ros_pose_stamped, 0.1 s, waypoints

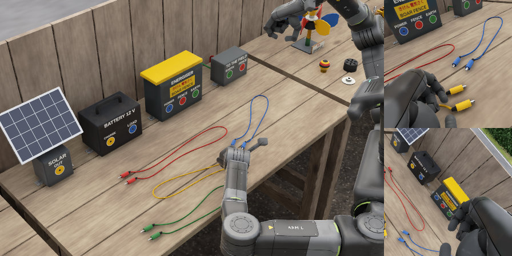R 457 -213 451, 0 0 -100, 100 0 0, 10, tips 18 29 107, 18 65 108, 6 43 74, -10 40 66, -22 39 59. L 511 -69 30, -21 -37 -91, -78 62 -7, 10, tips 18 -29 106, 18 -65 108, 6 -43 74, -10 -40 66, -22 -39 60. Base. Camera 138 1182 1236, 31 -71 -63, -91 -40 0
right_pose: {position: {x: 0.4568, y: -0.2129, z: 0.4505}, orientation: {x: -0.707, y: -0.707, z: 0.000, w: 0.002}}
right_gripper: {position: 0.0102}
right_thumb: {thumb_x: 0.0175, thumb_y: 0.0289, thumb_z: 0.1065}
right_index: {index_x: 0.0177, index_y: 0.0649, index_z: 0.1076}
right_middle: {middle_x: 0.0058, middle_y: 0.0433, middle_z: 0.0740}
right_ring: {ring_x: -0.0101, ring_y: 0.0402, ring_z: 0.0662}
right_little: {little_x: -0.0216, little_y: 0.0389, little_z: 0.0592}
left_pose: {position: {x: 0.5110, y: -0.0686, z: 0.0302}, orientation: {x: 0.419, y: -0.882, z: 0.125, w: 0.178}}
left_gripper: {position: 0.0103}
left_thumb: {thumb_x: 0.0178, thumb_y: -0.0291, thumb_z: 0.1064}
left_index: {index_x: 0.0178, index_y: -0.0652, index_z: 0.1078}
left_middle: {middle_x: 0.0063, middle_y: -0.0434, middle_z: 0.0741}
left_ring: {ring_x: -0.0100, ring_y: -0.0400, ring_z: 0.0662}
left_little: {little_x: -0.0216, little_y: -0.0391, little_z: 0.0598}
base: {forward: 0.0000, left: 0.0000, turn_left: 0.000}

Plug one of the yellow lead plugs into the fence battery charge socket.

right_pose: {position: {x: 0.4574, y: -0.2132, z: 0.4497}, orientation: {x: -0.707, y: -0.707, z: 0.000, w: 0.001}}
right_gripper: {position: 0.0105}
right_thumb: {thumb_x: 0.0175, thumb_y: 0.0288, thumb_z: 0.1066}
right_index: {index_x: 0.0175, index_y: 0.0658, index_z: 0.1079}
right_middle: {middle_x: 0.0057, middle_y: 0.0434, middle_z: 0.0740}
right_ring: {ring_x: -0.0101, ring_y: 0.0394, ring_z: 0.0660}
right_little: {little_x: -0.0214, little_y: 0.0389, little_z: 0.0590}
left_pose: {position: {x: 0.5058, y: -0.0941, z: 0.0098}, orientation: {x: 0.419, y: -0.882, z: 0.125, w: 0.178}}
left_gripper: {position: 0.0101}
left_thumb: {thumb_x: 0.0178, thumb_y: -0.0289, thumb_z: 0.1065}
left_index: {index_x: 0.0176, index_y: -0.0646, index_z: 0.1083}
left_middle: {middle_x: 0.0060, middle_y: -0.0433, middle_z: 0.0739}
left_ring: {ring_x: -0.0101, ring_y: -0.0398, ring_z: 0.0665}
left_little: {little_x: -0.0211, little_y: -0.0397, little_z: 0.0594}
